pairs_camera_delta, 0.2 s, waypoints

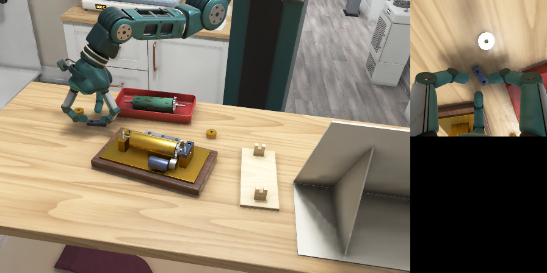R -273 -45 971, -6 80 59, 87 -25 43, 38, tips 0 -27 137, 23 13 136, -23 13 136. Base. Camera 576, 6 -80 -59

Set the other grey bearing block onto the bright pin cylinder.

position x=+0 y=+3 z=+2 grip=+1 thumb thumb_x=+0 thumb_y=+0 thumb_z=+0 index index_x=+0 index_y=+1 index_z=+0 middle middle_x=+0 middle_y=+1 middle_z=+0 | base forward=+0 left=+0 turn_left=+0.0
